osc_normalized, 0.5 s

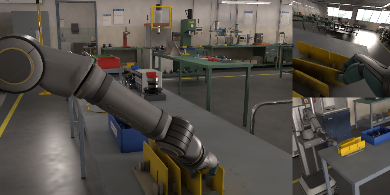R 628 104 66, -1 58 -82, 100 -3 -3, 0, tips 12 31 105, 18 43 106, 3 46 105. Base. Camera 316 -545 416, 26 94 -21, 96 -27 -1

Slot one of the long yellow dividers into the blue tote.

[0.007, 0.000, 0.000, -0.002, 0.116, -0.161, 1.00, 0.000, 0.000, 0.000, 0.000, 0.000, 0.000, 0.000, 0.000, 0.000, 0.000, 0.000, 0.000]
